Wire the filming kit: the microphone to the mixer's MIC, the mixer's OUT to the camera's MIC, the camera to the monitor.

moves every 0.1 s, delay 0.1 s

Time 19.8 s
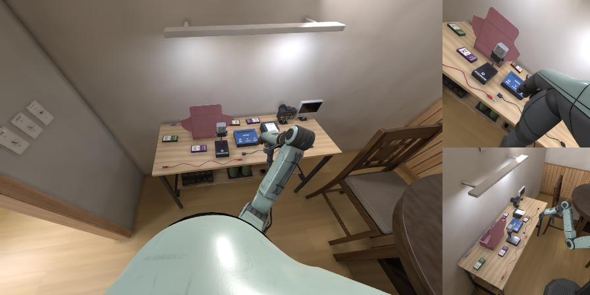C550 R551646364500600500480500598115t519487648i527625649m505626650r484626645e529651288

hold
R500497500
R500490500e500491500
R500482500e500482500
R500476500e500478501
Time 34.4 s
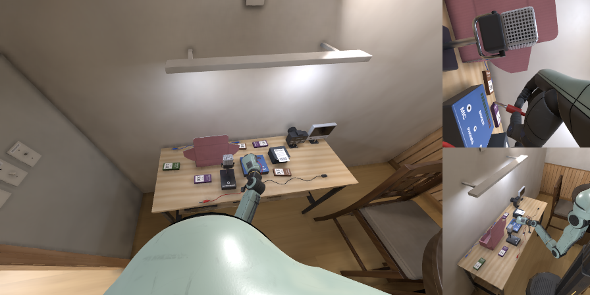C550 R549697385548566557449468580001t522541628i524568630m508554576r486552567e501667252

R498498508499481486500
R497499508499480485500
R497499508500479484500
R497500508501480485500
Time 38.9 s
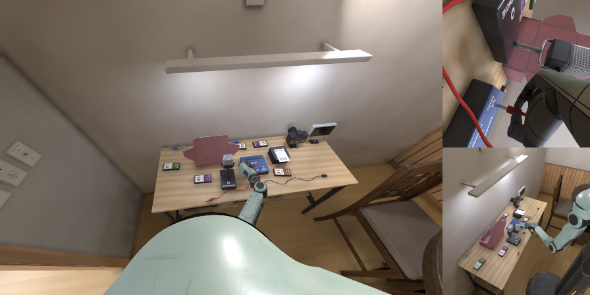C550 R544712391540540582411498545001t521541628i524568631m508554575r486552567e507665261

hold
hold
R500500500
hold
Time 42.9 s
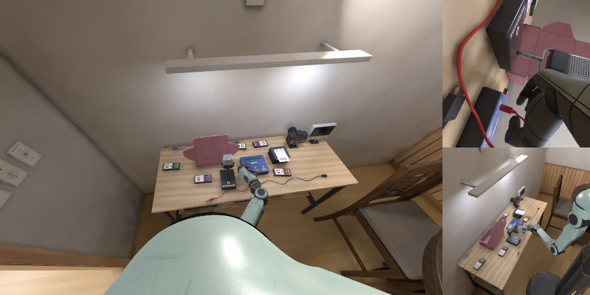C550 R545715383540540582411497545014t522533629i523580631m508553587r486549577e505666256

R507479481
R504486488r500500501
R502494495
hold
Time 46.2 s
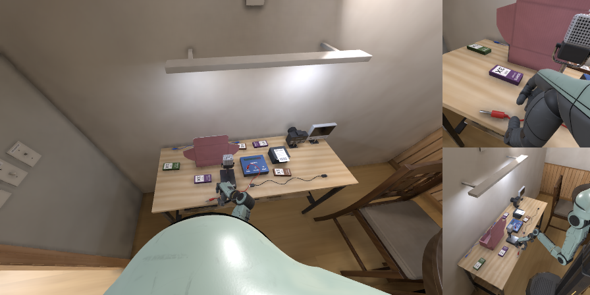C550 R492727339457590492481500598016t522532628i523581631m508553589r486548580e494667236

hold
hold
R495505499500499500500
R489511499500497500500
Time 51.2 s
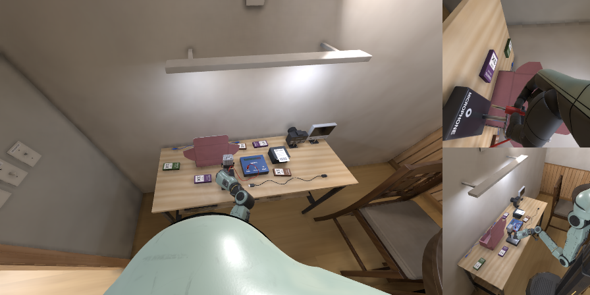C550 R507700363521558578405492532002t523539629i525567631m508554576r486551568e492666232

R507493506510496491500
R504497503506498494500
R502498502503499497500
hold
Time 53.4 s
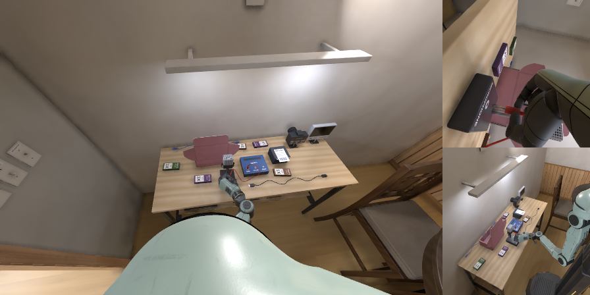C550 R510712365518542589404487525003t523539628i525567631m508554576r486551568e492667234

R500502499499500501500
R501505499
R501505499499500501500
R500505500
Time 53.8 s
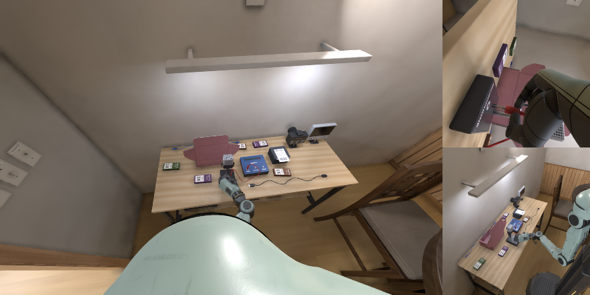C550 R510713365517543589404486525003t523539628i525567631m508554576r486551568e492667235

R500504500
R500504500
R500504500
R500504500
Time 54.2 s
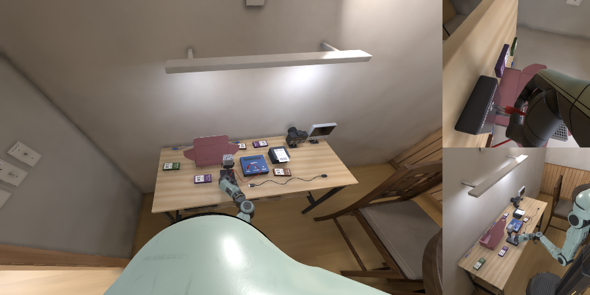C550 R510715365517543589404486525003t523539628i525567631m508554576r486551568e492667235

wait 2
R500500500
hold
Rt500506498i501495498m500500501
R500503500t501510496i502491495r500500501
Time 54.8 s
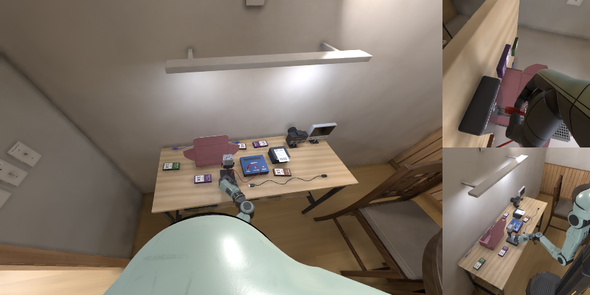C550 R510716365517543589404486525003t523539628i525567631m508554576r486551568e493667236

R500506500t501512495i502489494
R500507500
R499509499t502514494i503487493m500500499r500500499
R499511500t503517492i503484491
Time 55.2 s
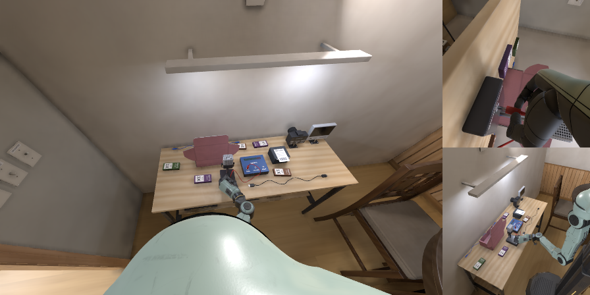C550 R510718365517543589404486525001t522540628i525567631m508554577r486551568e493667236

R500512500t504519490i503482489
R500511500t505521489i501479486
R500512499t506523487i503477484
R499513499t508525486i506475483
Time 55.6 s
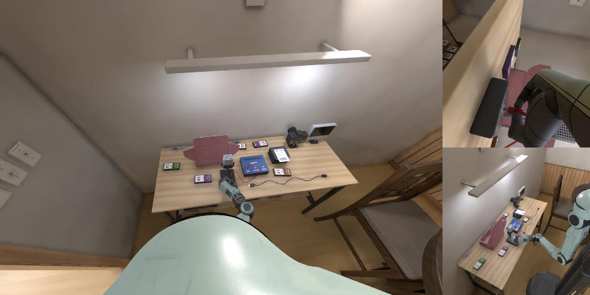C550 R510721365517543589404486525001t520541628i524567631m508554576r486551567e493667238

R498515499t506525486i506475482
R498514499
R499508500
hold
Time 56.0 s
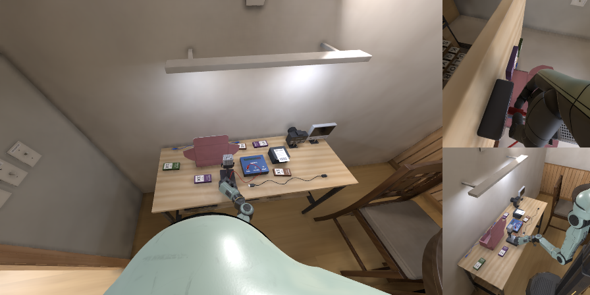C550 R510723365517543589404486525000t519541628i524567632m508554576r486551567e494667238

hold
R500502500t504513494i503486492
R500499500t500501500i500499500
Rt499499500i499500500
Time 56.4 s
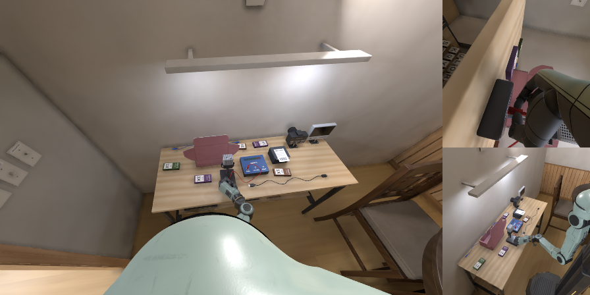C550 R510723365517543588404486525000t520541628i526567632m508554576r486551567e494667238

Ri499501500
Rt500499500i500501500
Rt500499499i500501499
Rt501495500i499505500m500500501r500500501
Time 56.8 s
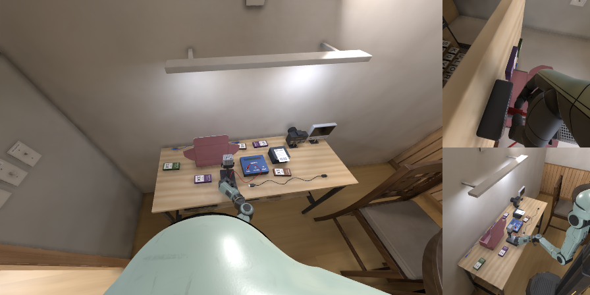C550 R510723365517543589404486525003t518539628i525569632m508554576r486551567e494667238

R500499500t502491500i498512499m500499506r500498506
R499497496t503492501m500498509r500499506
R498494492t502497500i499506499m500498509r500499506
R498489489t502501500i500500499m499500507r500499506
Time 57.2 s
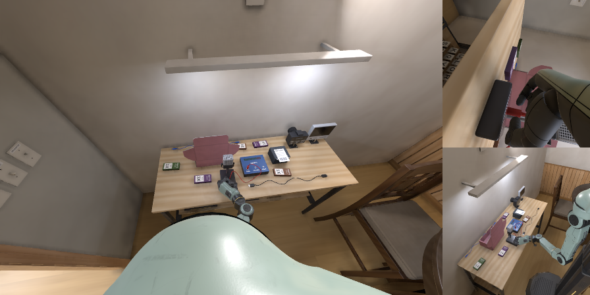C550 R509722363517543588404486525016t521531628i523580631m508552583r486550573e493667237

R497486487t501502500i500499500m499501505r500499506
R497487490i500499500r500499504
R499489495
R500493499
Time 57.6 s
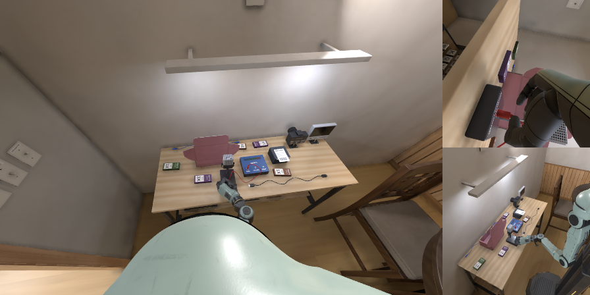C550 R509717359517543588404486525014t522533628i523580631m507552589r486549579e490666232

hold
hold
hold
R501497496499499501500t500498500i500502500
R502492491497497504500t500494500i499506500
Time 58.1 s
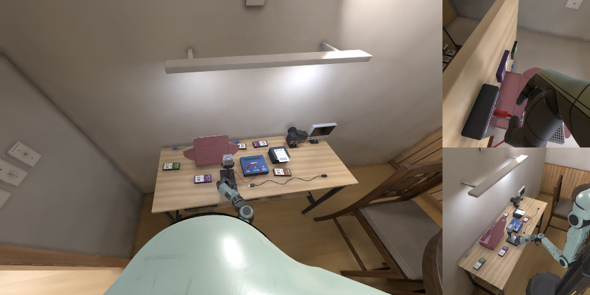C550 R508715359517543588404486525014t522533629i523580631m507552589r486548579e490666231

R502486485494495507500t500491502i499509500
R500481481490494510500t499490504i498510503
R493478482486495513500t497489509i498509508
R487478488484497514500t496490513i498508513
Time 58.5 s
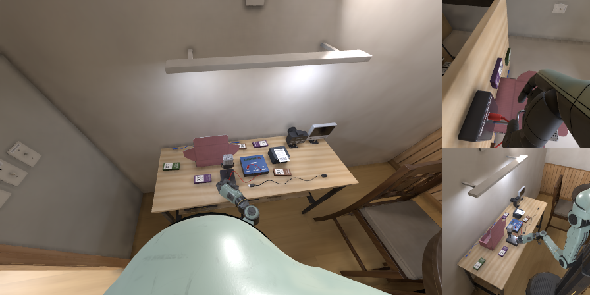C550 R509710353507552585404479521027t522524630i522589631m507553589r486548579e488666231

R481480495483500513500t499491514i499510515
R477483501483503512500t501490510i500508510
R474486505485506511500t503490505i500511505
R472488507486507510500t502490502i500511501
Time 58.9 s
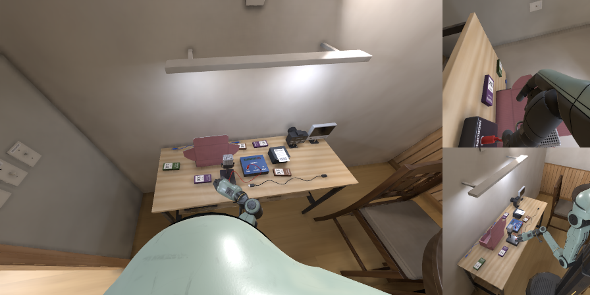C550 R501702349495572569410467528047t519511647i520602649m507553589r486548579e489666231

R470490508487509510500t502489501i499512501
R469491509488510509500t502487500i500511500
R469492510489510508500t498488499i500510499
R470493511490511508500t497490498i500508498
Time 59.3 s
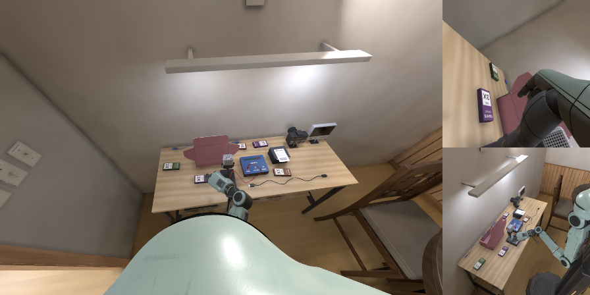C550 R488698352492584553420463547069t522497649i519617650m507553589r486548579e492666229

R471493511491511508500t497494499
R471494510492511507500
R471495510492511507500t500499500
R471495510493511507500
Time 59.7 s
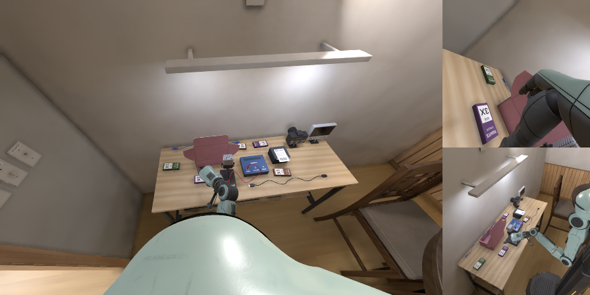C550 R475696356491591542433464565083t519487647i519625648m507553589r486548579e496666231

R471495510493511506500
R471495510493511506500
R471496510493512507500
R471496510493512507500
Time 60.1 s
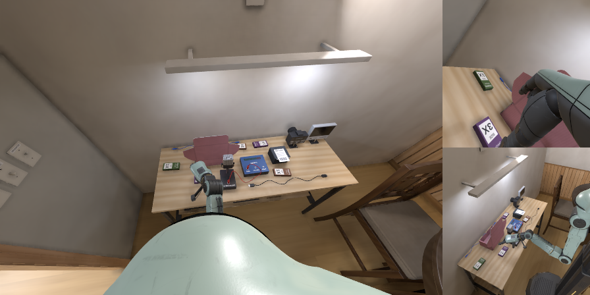C550 R462694360489594532449467579083t520487647i519625648m507553589r486548579e498667236

R470495510493512507500
R469495511493513507500
R467496512493514507500
R465495513493515507500
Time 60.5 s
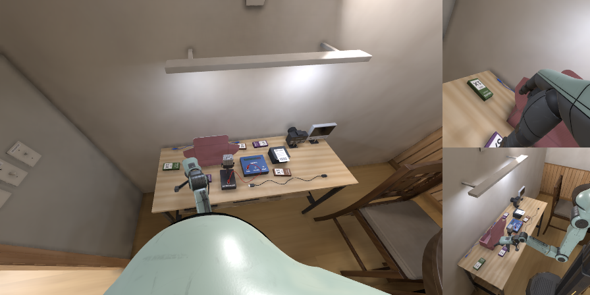C550 R448692364485596524468472591083t520487647i519625648m507553589r486548579e496667245

R463495514492517507500
R461495516491518508500
R459494518491519509500
R459494519491520509500
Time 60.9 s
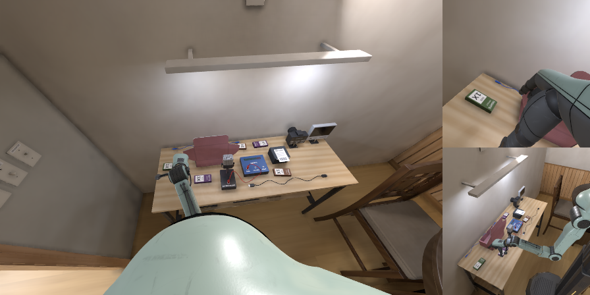C550 R432690370480597517495482598083t520487647i519625648m507553589r486548579e489666258

R461495518492520508500
R465495516493518507500
R475496511494513505500
R485497507496508503500
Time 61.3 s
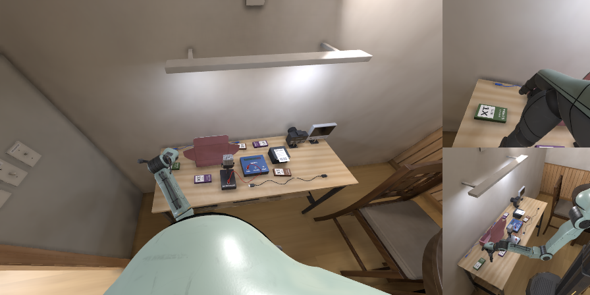C550 R415688377473596511525496597083t520487647i519625648m507553589r486548579e475660273

R493498503498504502500
hold
hold
hold
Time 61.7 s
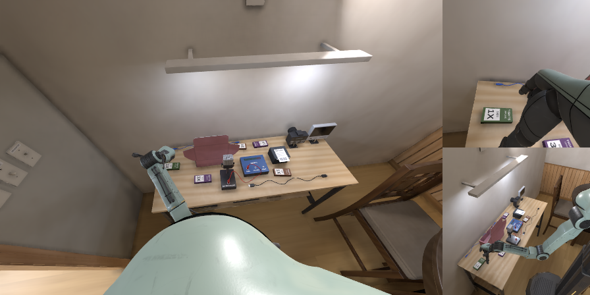C550 R410687379471595510533500594083t520487647i519625648m507553589r486548579e471658277

B501500500
B508500500
B520500500
B533500500
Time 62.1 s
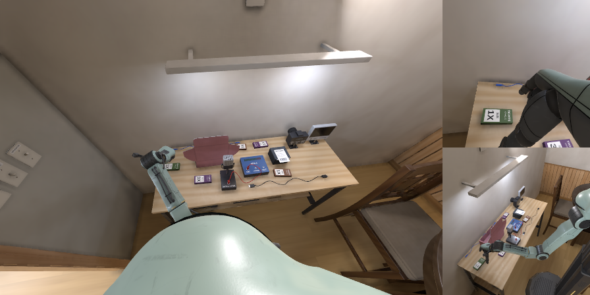C550 R410687379471595510533500595083t520487647i519625648m507553589r486548579e471658278

B543500500
B549500499
B551500499
B548500499
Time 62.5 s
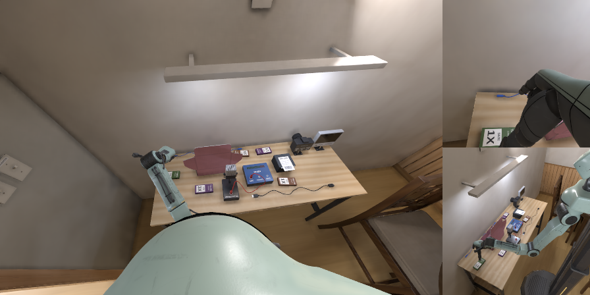C550 R410688378471595510533500595083t520487647i519625648m507553589r486548579e472658274

B540500500
B529500500
B516500500
hold
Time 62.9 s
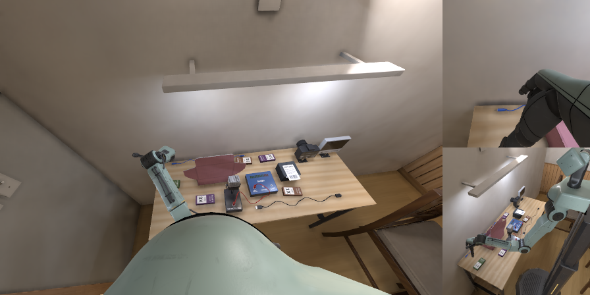C551 R410688378471595509533501595083t520487647i519625648m507553589r486548579e472658275

hold
hold
hold
hold
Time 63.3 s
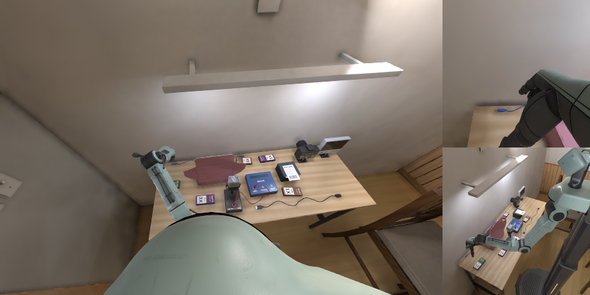C550 R410687379471595510533500595083t520487647i519625648m507553589r486548579e471658278

hold
hold
hold
hold
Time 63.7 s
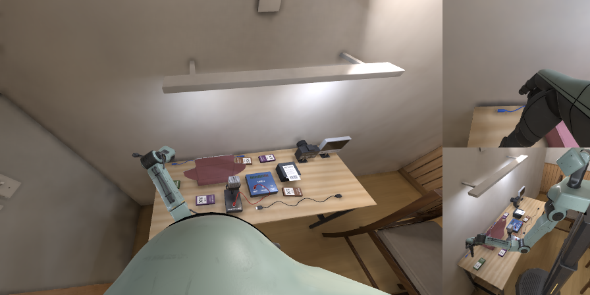C550 R410687379471595510533500595083t520487647i519625648m507553589r486548579e471658277

hold
R500503501
R500508500e500508500
R500515499e500516500
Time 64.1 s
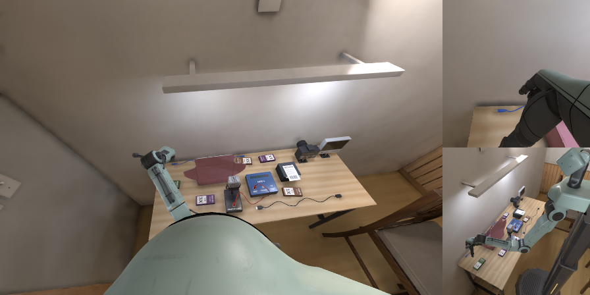C550 R410688379471595510533500595083t520487647i519625648m507553589r486548579e471658277

R500521499e500521500
R500526501e501522499
R500526501e501522499
R500522500e500521500
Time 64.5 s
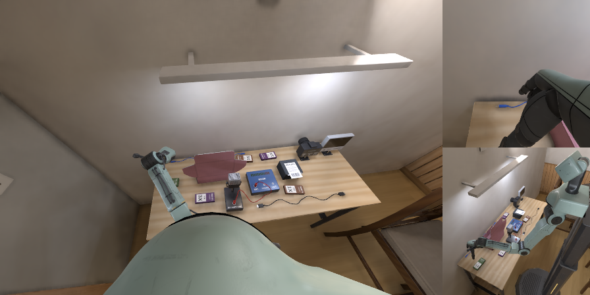C550 R410689379471595510533500595083t520487647i519625648m507553589r486548579e471657277

R500519499e500520500
R500518500e500520500
R500519500e500520500
R500517500e500520501
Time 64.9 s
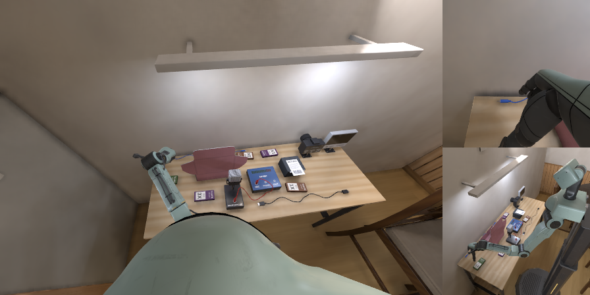C550 R410689379471595510533500595083t520487647i519625648m507553589r486548579e471657277

R500511500e499517501
hold
hold
hold
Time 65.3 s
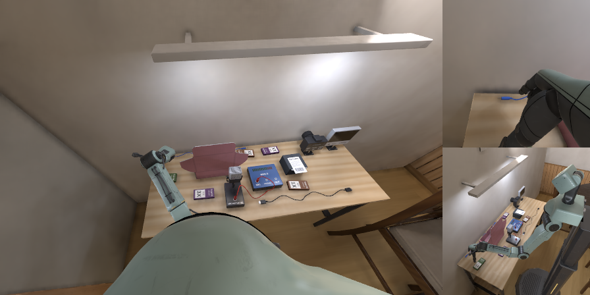C550 R410687379471595510533500595083t520487647i519625648m507553589r486548579e471658277

hold
hold
R499504505
R498509512
R496517519
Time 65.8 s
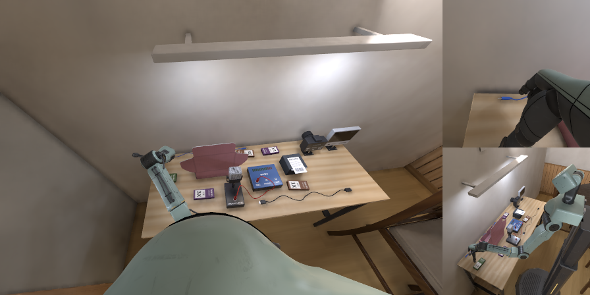C550 R410688379471595510533500595083t520487647i519625648m507553589r486548579e471658278

R495525523
R495530522
R497532517
R499527510
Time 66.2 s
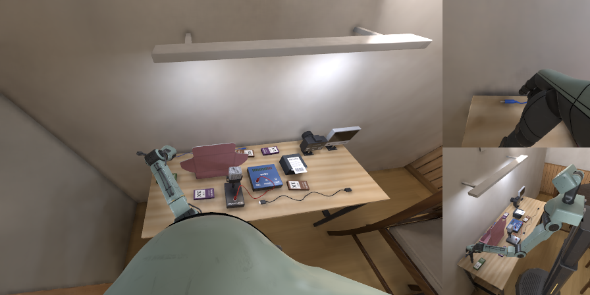C550 R408698388471595509532501595083t520487647i519625648m507553589r486548579e468655283

R500521504
R500515501
R500510500
R500505500
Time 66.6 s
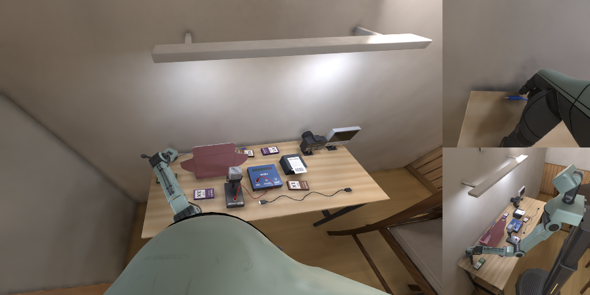C550 R407708391471595510532501595083t520487647i519625648m507553589r486548579e468654285

R500502500
hold
R500500500
Rt500506501i500498500
R500500499t500510501i500495501
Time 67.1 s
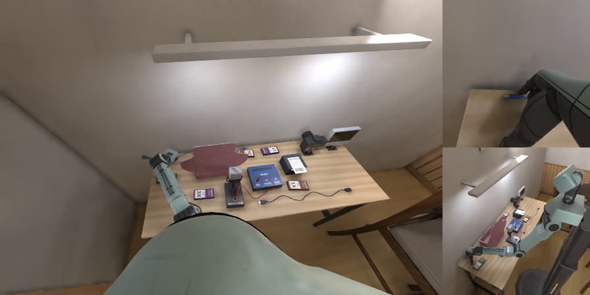C550 R407709391471595510533500595083t520487647i519625648m507553589r486548579e468654285

R500499498t500512501i500493501
R501500496t500511500i500493500
R501500494t500511500i500494499
R501501493t499511500
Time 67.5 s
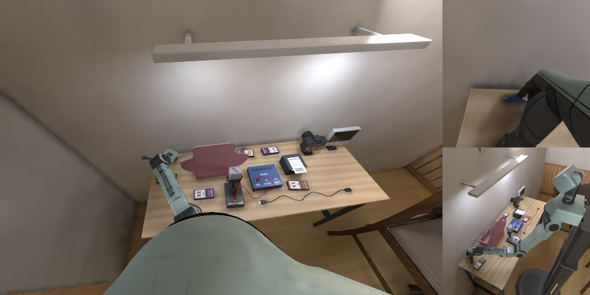C550 R408709390471595510533500595063t520501649i519613651m507553589r486548579e468654284

R501501493t500510497i500494499
R501501493t499511490i500492500
R501501493t500512484i500490496
R501501493t501508486i500489490
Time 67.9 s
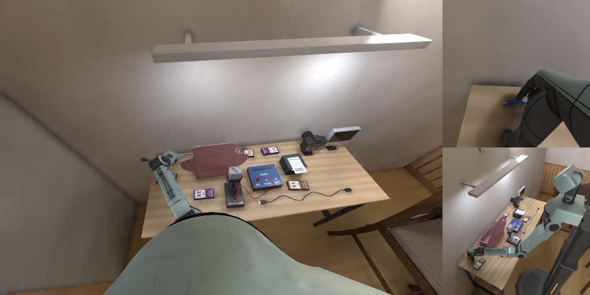C550 R408709387471595510533500595044t520516642i520605650m507553589r486548579e469656282

R501501494t502506489i502490485
R501500495t501506495i502491485
R501499495t501507497i502491490
R500500496t500506499i501490496
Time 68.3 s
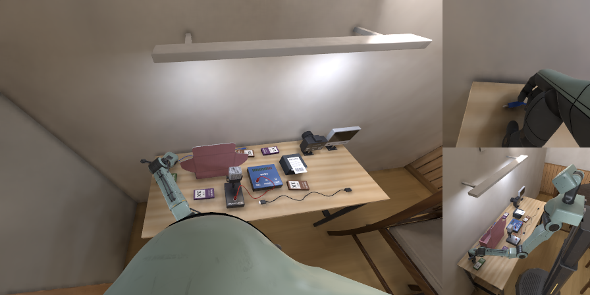C550 R409709384471595510533500595028t522525629i522590633m507553589r486548579e470657280

R500499497t500507500i501491499
R500496498i501495500
R500492499t500500499i501494498
R500489500t502509496i503485494m501500497r500500497
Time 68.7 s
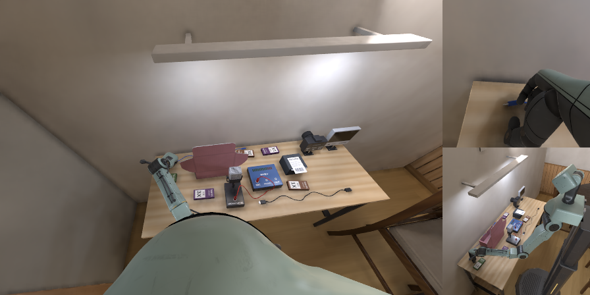C550 R409708383471595510533500595015t522532629i523581630m507553589r486548579e471658279

R501489501t500498500i500499500m500500501r500500501
R505492505500498499500t500500501i499504502m500500501r500500501
R508497510500495499500
R510499513500493499500
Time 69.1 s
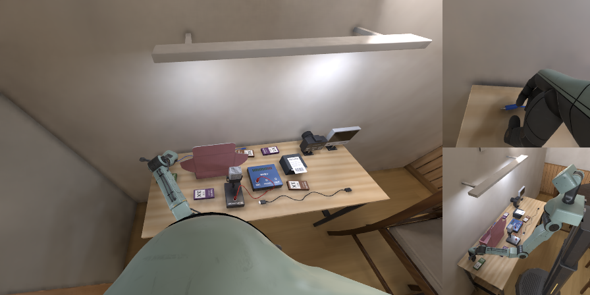C550 R410704385471595509530500595013t522533628i524578630m508553589r486548580e471657279

R511500512499493498500
R510499511499494498500
R509499509500495499500
R506499505
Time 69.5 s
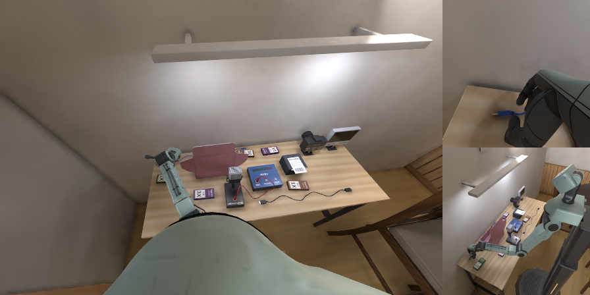C550 R414704390473596506521500598014t522533628i523579630m508553589r486548580e472656283

R502500501
hold
hold
R495505501500498501500
R491510502501497503500
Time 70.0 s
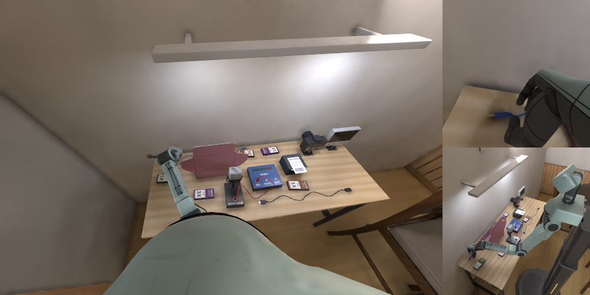C550 R415704391473596505520500598014t522533628i523579630m508553589r486548580e473656283

R488516503501496504500
R487520502501496504500
R491517501
R495512500500499501500
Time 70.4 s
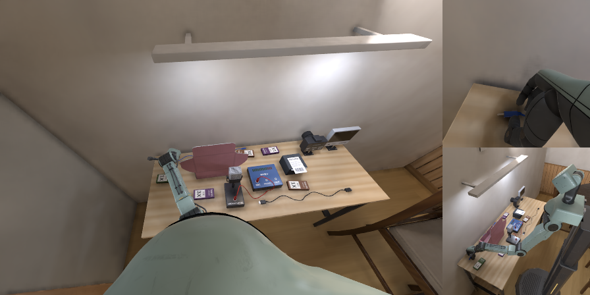C550 R410710391468595505514500599014t522533628i523579630m508553589r486548580e473656284

R498506500
hold
hold
R501500500t500501500i500499500
R501501500t500505500i500495500
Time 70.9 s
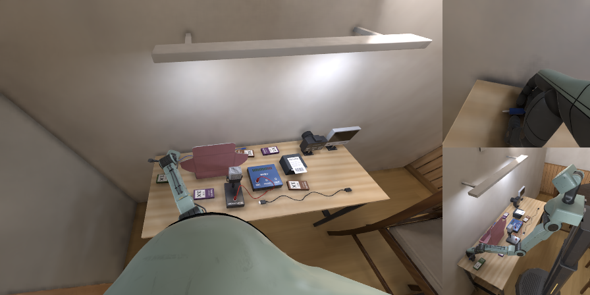C550 R409714391467594504513500599014t522533628i523579630m508553589r486548580e472655285

R501502500501501501500
Ri501495500
R500502499500500500500i501495500
R500502500t500501500i501495500
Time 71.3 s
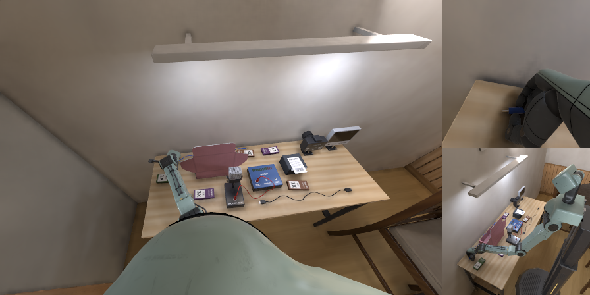C550 R409714392467594505514499599007t523538628i524574630m508553589r486548580e472656285

Rt499502500i500495500
Rt499503500i500495500
Ri500495500
Rt500504501i500498500
